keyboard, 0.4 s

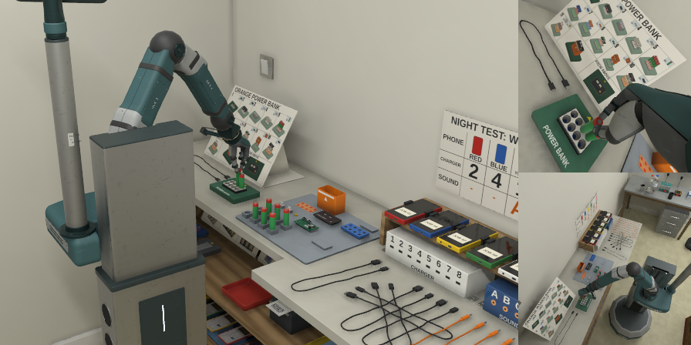R -64 863 2146, -2 100 -1, 59 2 81, 5, tips 15 32 124, 16 60 125, 6 45 63. Base. Camera 960, 0 38 93, 100 0 0

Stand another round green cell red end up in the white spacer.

> a1 f1 x5
